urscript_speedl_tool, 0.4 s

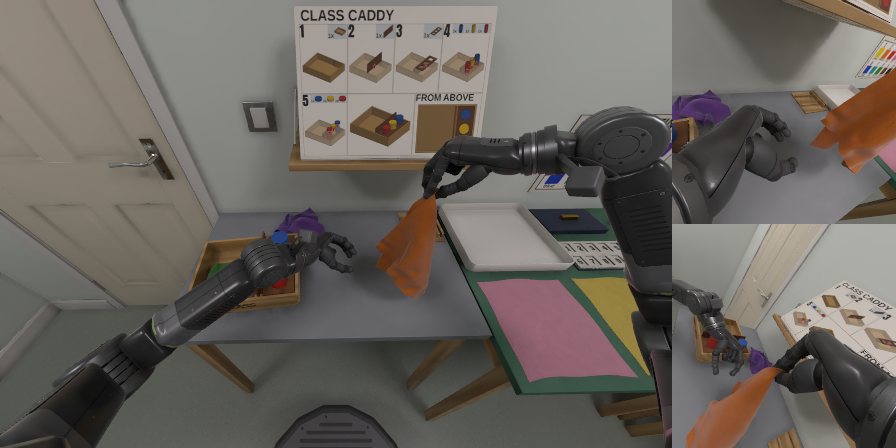R 175 255 350, -37 91 20, -76 -42 50, 0, tips 14 38 125, 24 47 125, 7 50 126, -10 43 56, -22 42 50. L 33 470 354, 76 64 -6, -9 0 -100, 34, tips 15 -22 124, 24 -71 125, 6 -72 126, -10 -40 66, -21 -39 60. Base. Head 0 42. Camera 612, 0 70 72, 100 0 0

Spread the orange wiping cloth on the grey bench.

speedl(in_tool([0.003, -0.001, -0.002, -0.01, 0.16, -0.49]), a=5) # right
rq_move(255) # right
set_thumb([0.000, 0.000, 0.000]) # right
set_index([0.000, 0.000, 0.000]) # right
set_middle([0.000, 0.000, 0.000]) # right
set_ring([0.000, 0.000, 0.000]) # right
set_little([0.000, 0.000, 0.000]) # right
speedl(in_tool([0.000, 0.000, 0.000, 0.00, 0.00, 0.00]), a=5) # left
rq_move(165) # left
set_thumb([0.000, 0.000, 0.000]) # left
set_index([0.000, 0.000, 0.000]) # left
set_middle([0.000, 0.000, 0.000]) # left
set_ring([0.000, 0.000, 0.000]) # left
set_little([0.000, 0.000, 0.000]) # left
set_base([0.000, 0.000, 0.000])
set_head([0.00, 0.00])
